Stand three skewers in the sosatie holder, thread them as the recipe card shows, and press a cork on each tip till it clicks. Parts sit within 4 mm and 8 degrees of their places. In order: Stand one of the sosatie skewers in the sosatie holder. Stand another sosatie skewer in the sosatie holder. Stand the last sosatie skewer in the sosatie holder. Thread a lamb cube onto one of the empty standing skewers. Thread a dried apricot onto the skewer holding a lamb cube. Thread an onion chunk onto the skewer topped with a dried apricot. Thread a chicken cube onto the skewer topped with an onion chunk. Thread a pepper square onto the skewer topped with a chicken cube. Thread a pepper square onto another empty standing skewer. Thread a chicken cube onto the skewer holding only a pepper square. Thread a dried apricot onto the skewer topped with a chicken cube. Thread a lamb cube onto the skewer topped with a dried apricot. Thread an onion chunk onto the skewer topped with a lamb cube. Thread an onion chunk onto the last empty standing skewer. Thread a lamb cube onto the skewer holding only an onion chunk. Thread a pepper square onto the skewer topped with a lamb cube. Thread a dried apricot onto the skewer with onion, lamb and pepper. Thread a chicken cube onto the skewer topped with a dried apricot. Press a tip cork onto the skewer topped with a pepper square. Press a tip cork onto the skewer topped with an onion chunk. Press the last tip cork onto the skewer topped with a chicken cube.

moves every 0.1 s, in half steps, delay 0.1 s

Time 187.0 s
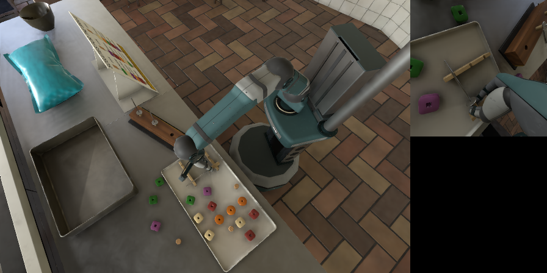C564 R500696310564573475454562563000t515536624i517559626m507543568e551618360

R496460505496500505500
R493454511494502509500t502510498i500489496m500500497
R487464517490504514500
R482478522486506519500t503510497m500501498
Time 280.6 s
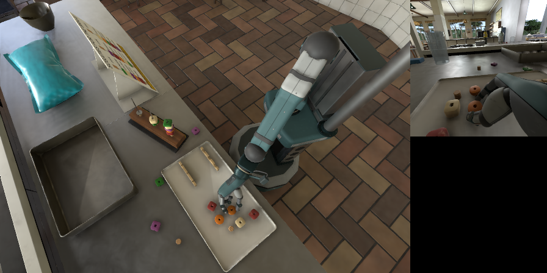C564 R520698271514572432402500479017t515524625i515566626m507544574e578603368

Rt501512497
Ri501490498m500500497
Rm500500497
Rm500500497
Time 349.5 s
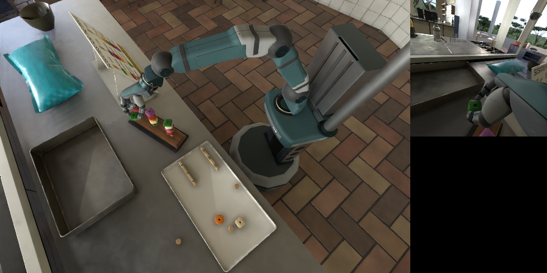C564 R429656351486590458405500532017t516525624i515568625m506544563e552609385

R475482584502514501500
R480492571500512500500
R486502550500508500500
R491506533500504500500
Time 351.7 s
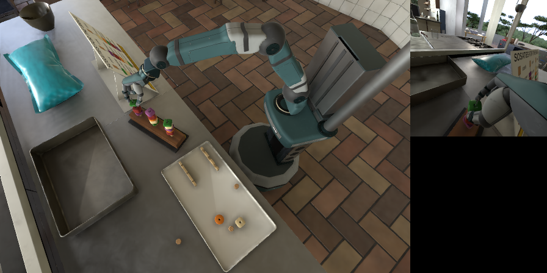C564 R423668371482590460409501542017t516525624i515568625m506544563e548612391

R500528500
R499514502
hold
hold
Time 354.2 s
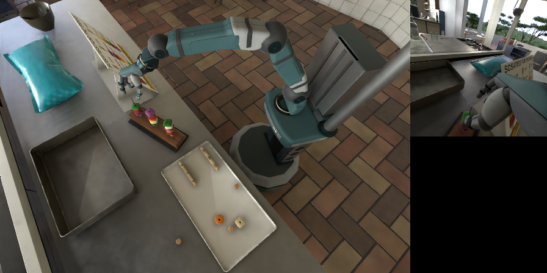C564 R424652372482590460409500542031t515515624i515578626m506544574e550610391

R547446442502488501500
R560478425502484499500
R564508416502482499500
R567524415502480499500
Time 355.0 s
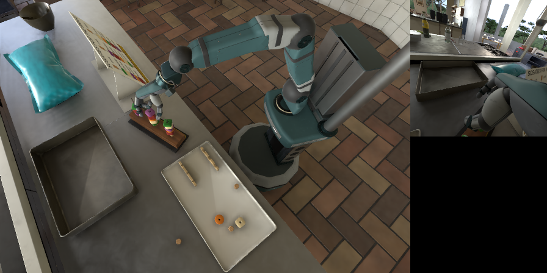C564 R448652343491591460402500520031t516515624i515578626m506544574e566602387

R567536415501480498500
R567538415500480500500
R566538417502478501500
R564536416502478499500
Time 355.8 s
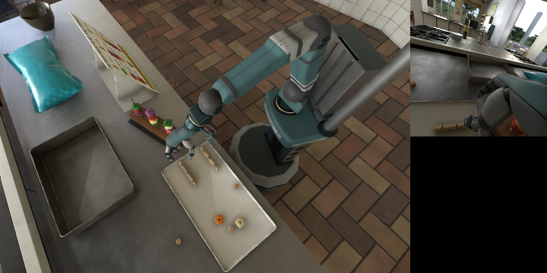C564 R476668309504593463401500489031t516515624i515578626m506544574e575600382

R567538413500478500500
R569538415502478501500
R569536415502478501500
R569536415502478499500
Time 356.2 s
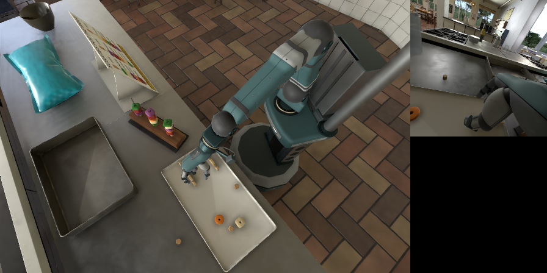C564 R492677289510593465404499471031t516515624i515578626m506544574e575601375

R567538415502478501500
R566538417502478501500
R563534422500480500500
R556528432500484500500
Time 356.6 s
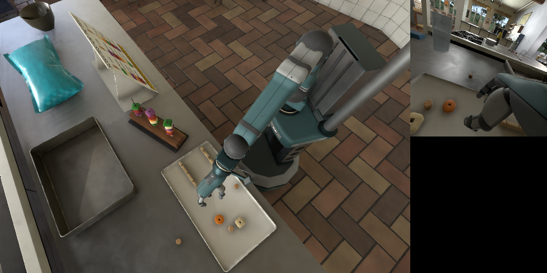C564 R504684275515594469409500458031t516515624i515578626m506544574e574603370

R543522448500488500500
R530514465500492500500
R518508480500494500500
R509502490
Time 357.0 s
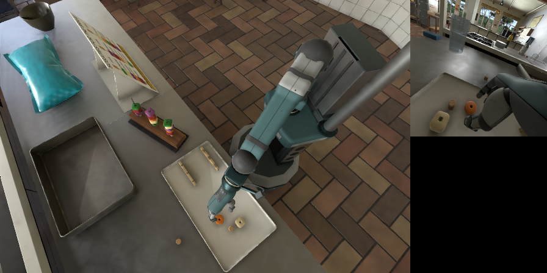C564 R512689265517594471413500450031t516515624i515578626m506544574e574605363

hold
R502500499
hold
hold
hold
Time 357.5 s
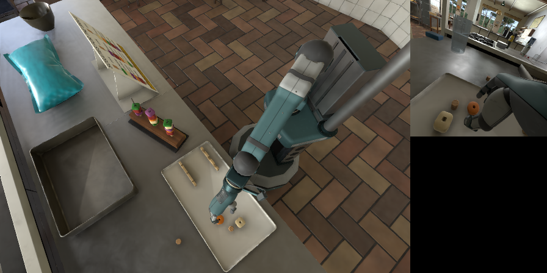C564 R512689264517594470413500450031t516515624i515578626m506544574e574606363

hold
R492510498t500503500i500497500
R487520494t500507499i500493499m500500498
R484530491500502500500t500503500i500497500m500499500
R486534492t499500500i500501500m500500501
R491532495m500500501
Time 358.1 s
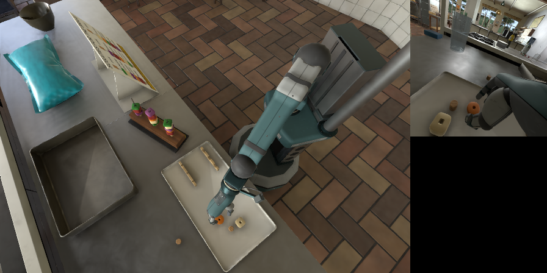C564 R510693263517594470413500451024t516520624i515573625m506544573e572607361

R496524499
R499512502t500499500
R499504502
hold
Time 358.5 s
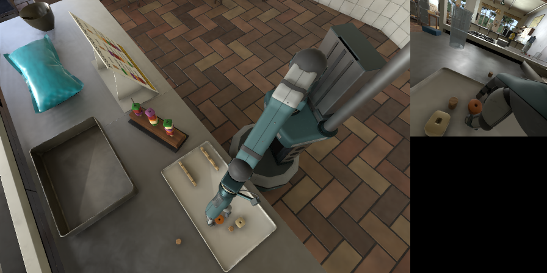C564 R509698262517594470413500451027t515518624i515576625m506544574e570609359

hold
Rt500505500i500495500
hold
Rt500505500i500495500
Rt500504500i500495500
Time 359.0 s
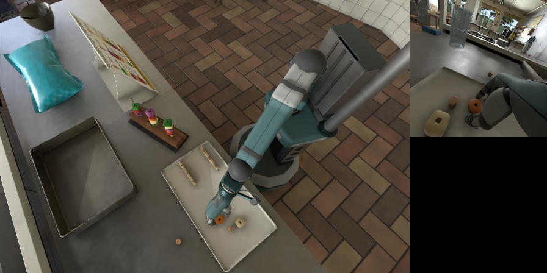C564 R509698263517594470413500451023t515520624i515573625m506544574e570609359

Rt500504500i500495500
Rt500504500i500495500
Rt500501500i500498500
Rt500504499i500495499m500500499
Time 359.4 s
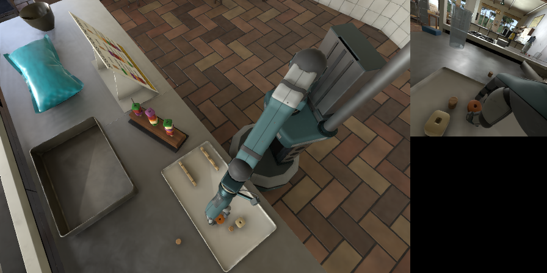C564 R509698263517594470413500451018t515524625i515569626m506544574e570609359

Rt501509498i501491497m500500497
Rt501510498i501490497
Rt501511497i501489497m500500497
Rt501511498m500500497
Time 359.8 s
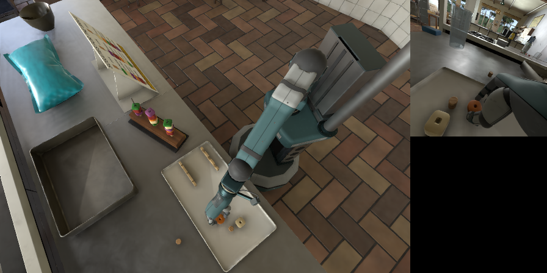C564 R509698263517594470413500451016t515524624i515567625m506544572e570609359

Rm500500497
Rm500500497
R500492500
R498476501m500500497
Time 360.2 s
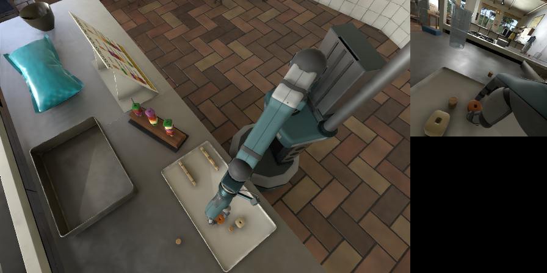C564 R509698263517594470413500451016t515525624i515567625m506544568e570609359

R493462511500502500500
R483454524500506500500m500500497
R468452543500510500500
R452458562500514500500
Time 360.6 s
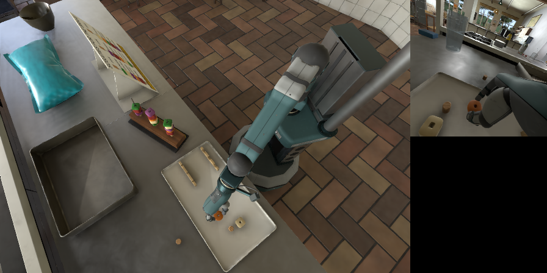C564 R506690266516594470412500453016t515525624i515567625m506544565e571607362

R440464575500518500500m500501498
R436466582500518500500
R436466584500518500500
R433464585500520500500
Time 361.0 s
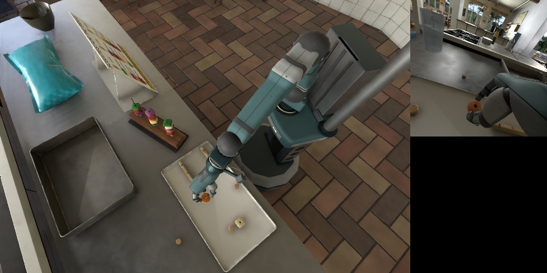C564 R493681283511594467406500467017t515525624i515567625m506545563e572603371

R431462585500520500500
R433464585502520501500
R433464585502520501500
R433464587502520501500
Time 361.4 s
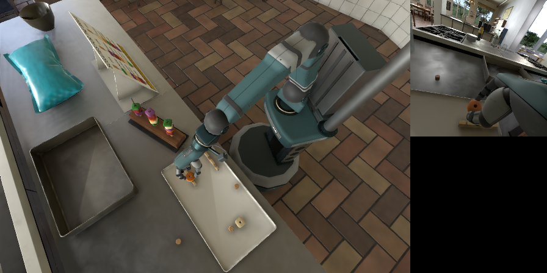C564 R479673300507594466402500481017t515525624i515567625m506545563e572602377

R433464587502520501500
R433464587500520500500
R433464587500520500500
R435464586502518501500
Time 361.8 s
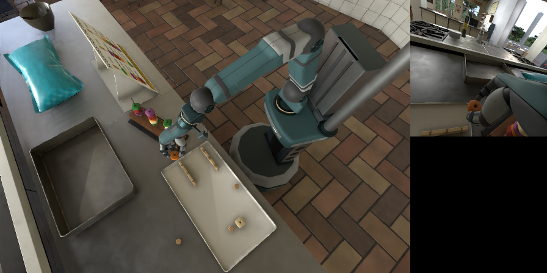C564 R467666316503594465400500493017t515525624i515567625m506545563e571601380

R435464586502518501500
R435466588500518500500
R433466587500520500500
R433468587499518502500t500511497
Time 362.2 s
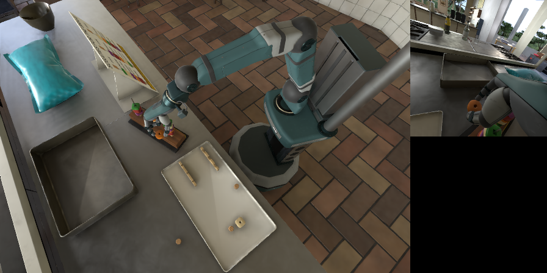C564 R453659333498594466400501507017t515525624i515567625m506545563e566602383

R433472587499518502500
R434476590500518500500
R432480589500518500500
R432488589502516501500
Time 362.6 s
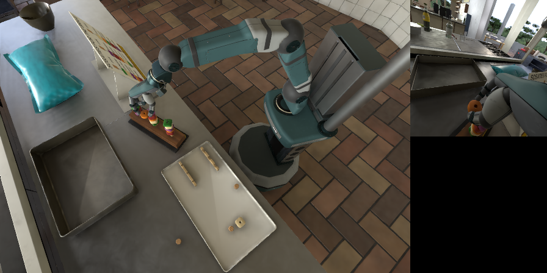C564 R439653351494594466402501520016t514525624i515567625m506545563e559605386

R438496583501514502500
R447502573499512502500
R460506555500510500500
R473506538500506500500
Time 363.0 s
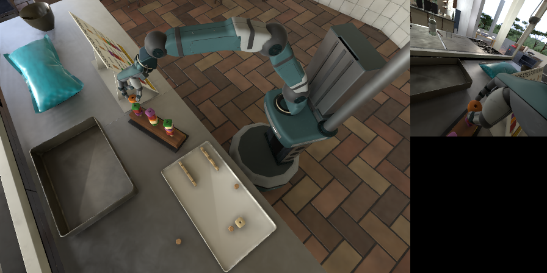C564 R426653368490594467405501531016t514525624i515567625m506545563e547612390

R485504523
R493502511499502502500
hold
hold
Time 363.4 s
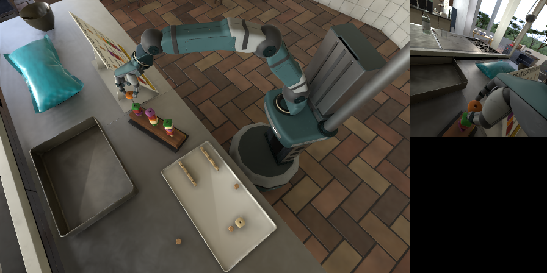C564 R423653370489594467405500532016t514525624i515567625m506545563e546613390

hold
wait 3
R498504499
R496510499
R496516499
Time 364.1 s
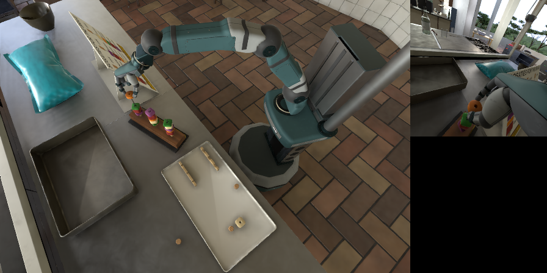C564 R423654370489594467405500532016t514525624i515567625m506545563e545613390

R500518500
R502520501
R500522500
R499528502
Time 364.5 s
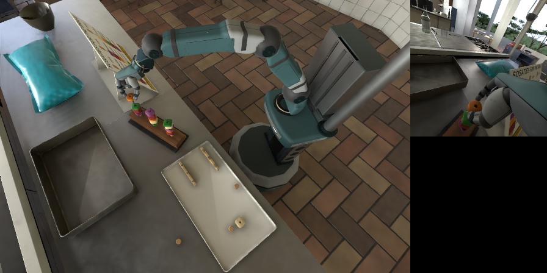C564 R423658370489594467405500532016t514525624i515567625m506545563e545613390

R499534502
R500538500
R500540500
R500534500
